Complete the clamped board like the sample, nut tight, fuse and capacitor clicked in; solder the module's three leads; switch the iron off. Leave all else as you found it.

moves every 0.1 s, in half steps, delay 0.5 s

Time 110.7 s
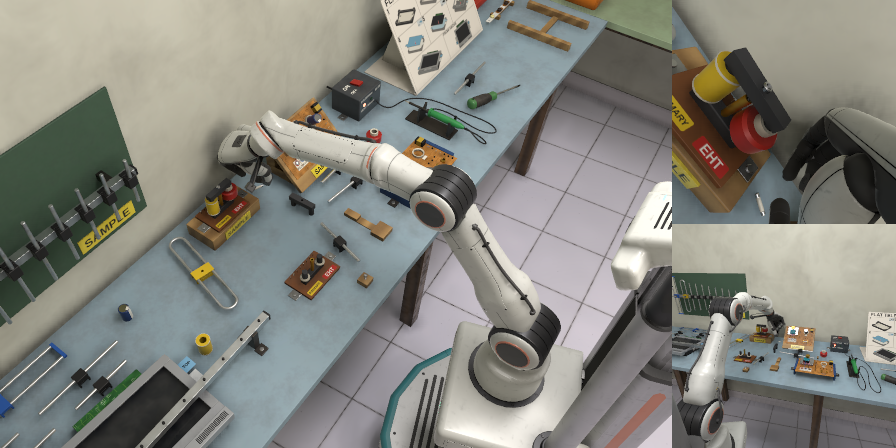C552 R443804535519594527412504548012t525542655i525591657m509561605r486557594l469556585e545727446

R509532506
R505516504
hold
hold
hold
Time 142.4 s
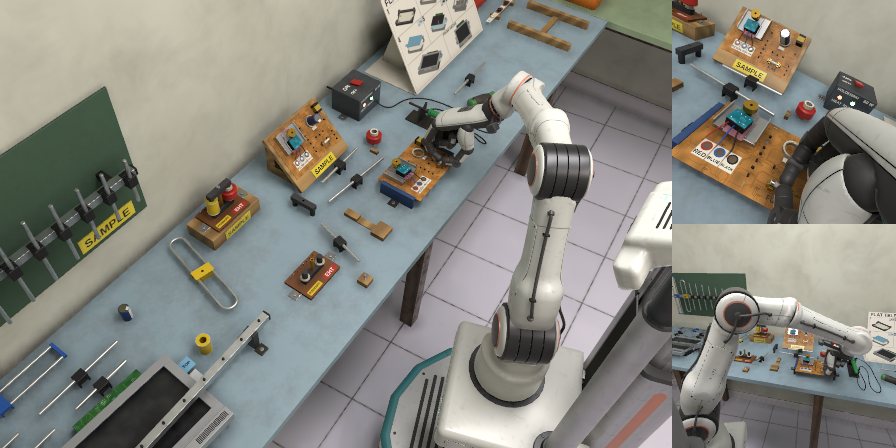C552 R569808549486597481418500558000t526559654i526580656m509564589r485561579l469560572e596714450

R516486481t500501500m500501506r500500505
R516494478i500499500m500500504r500500503l501500502
R511498484r500500503l500500502
Rr500500503l500500502
Rr500499502l500500503
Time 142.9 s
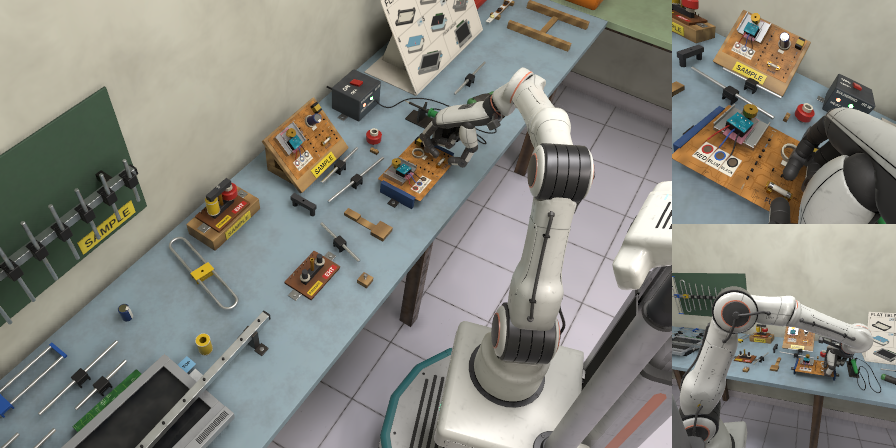C552 R569805549486597481418500558014t524542655i525592656m509561598r486558585l469557577e596713448

Rr500499502l501500502
hold
R500510500l501499501
R502520499
R500526497
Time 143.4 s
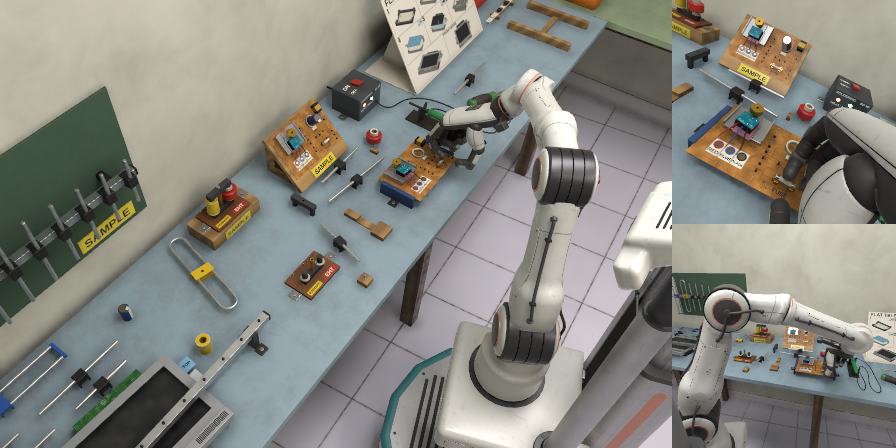C552 R572804545486597481418500558012t524542655i525591656m509561605r486558592l469556582e597711445

R499522498
R500526497
R500530497i499502503
R502528496
R504524495i498504506
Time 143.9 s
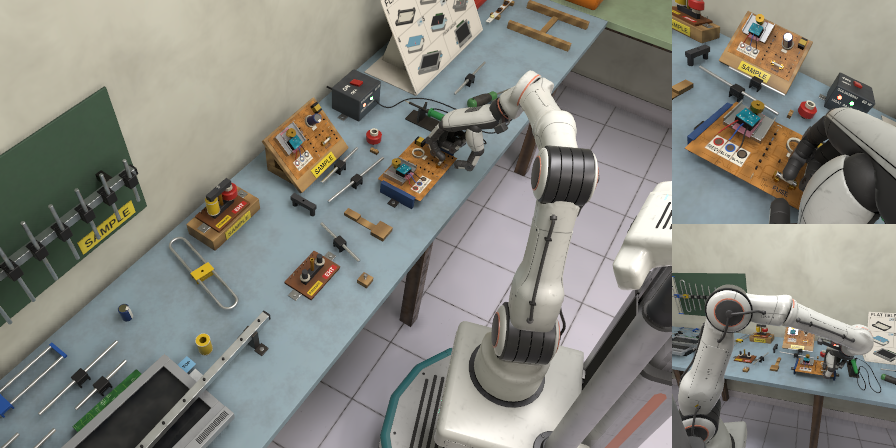C552 R572806545486597480418500558012t524543655i525591656m509561605r486557594l470555585e597712446

R507508492i497505507
R508490491i497506508
R510470493i498505506
R508452494
R505440494i500499498
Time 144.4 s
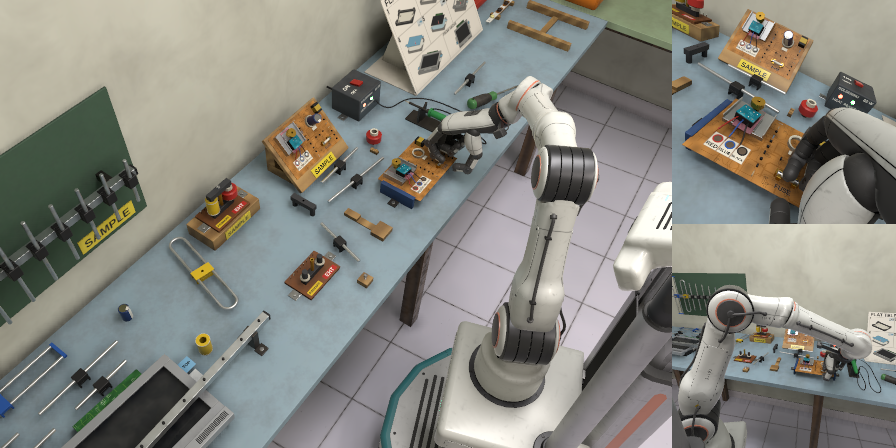C552 R572808546485597482418498558010t524543655i526587652m509561605r486557594l470555585e597712447

R505440494i501497497
R505448494i501498497
R505458496
R502476496i500499499
hold
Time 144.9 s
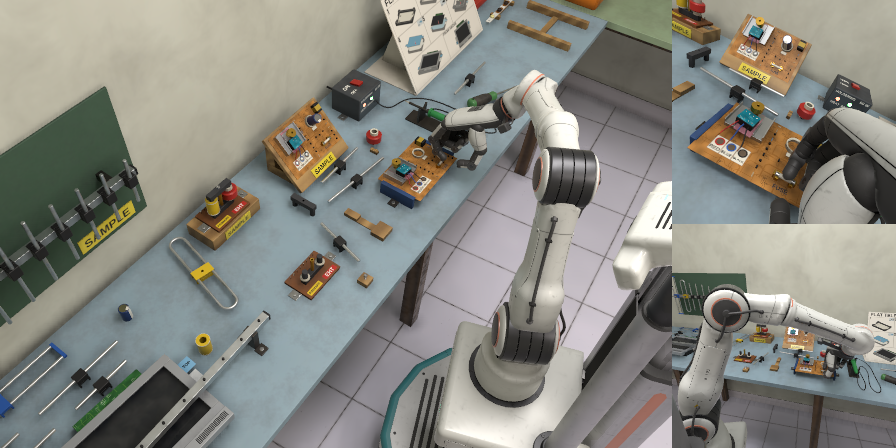C552 R574802544486597481418499558013t524543655i524593660m509561605r486557594l470555585e597711444

hold
hold
hold
hold
Rt500496505i499506508m499500506
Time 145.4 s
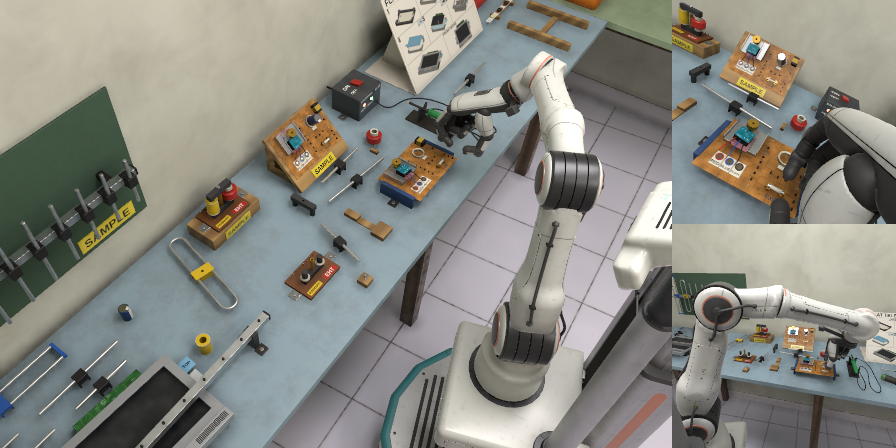C552 R575790543486597481418500558012t524542655i525591657m509561605r486557594l470555585e597710440

Rt500481517i500524519m498507531
Rt501464522i504543520m498539561
Rt499456515i506542511m498572562
Rt498461503i505529501m500575537
Rt497478498i506510500m502545509
Rt498490498i505507499m503521500
hold
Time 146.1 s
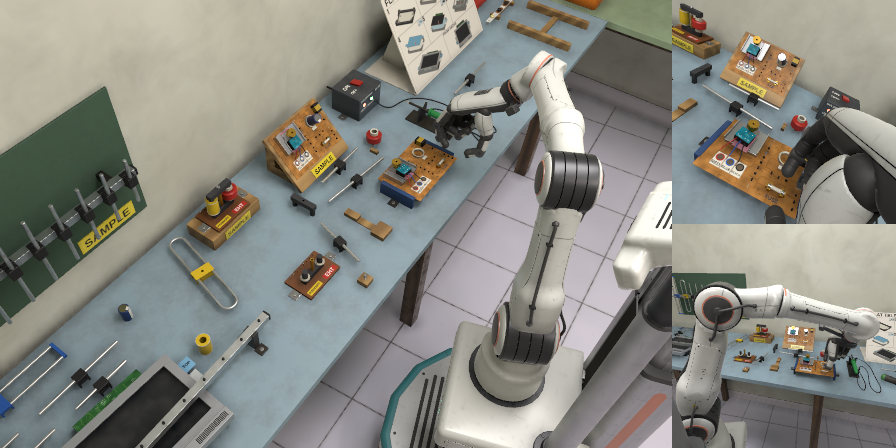C552 R575790543486597481418500558034t524530667i524608672m508563627r486557594l470555585e597710440

hold
R478488487501504502500t500504501i500497501m500497500
R452478473501508502500t500510502i500492501m500490500
R430470457501512502500t500515501i500489500m500489500
R416468448502514503500t500513500m500489500
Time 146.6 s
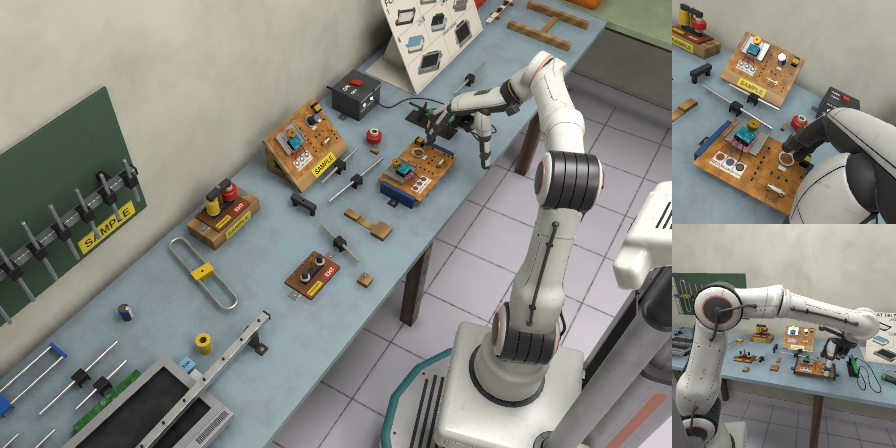C552 R575790543486597481418500558136t522485675i533648677m509646678r486557594l470555585e597710440

R408472444502516503500t500510500i500497498m500488500
R407478442501516504500t500510500i500495499m500488500
R407484442502516506500t500513500i500489500m500488500
R407488442502516506500i500489500m500488500
R405492444499516506500t500510500i500489500m500488500
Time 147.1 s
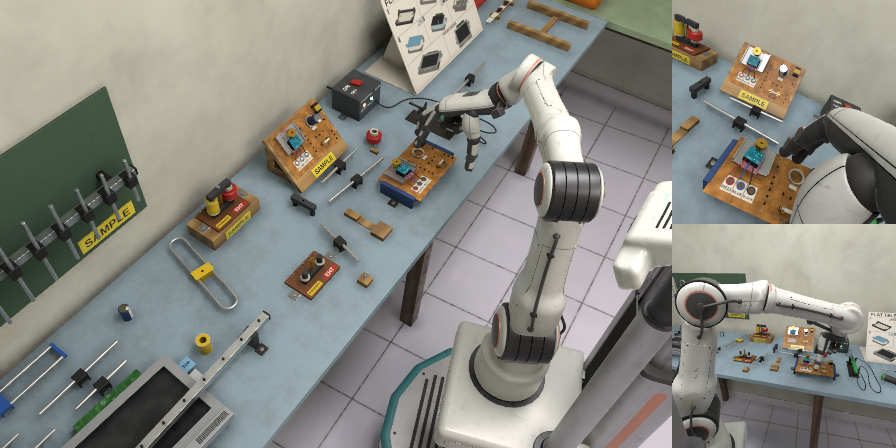C552 R563786537484597482423499563118t522498677i533635680m509638678r486557594l470555585e594708432

R405496444499516506500t500509500i500489500m500488500
R405500444500516507500t500509500i500489500m500488500
R407500442502516506500t500509500i500488500m500487500
R407500442500516507500t500509500i500488500m500494500
R405498444500516507500t500509500i500489500m500495500
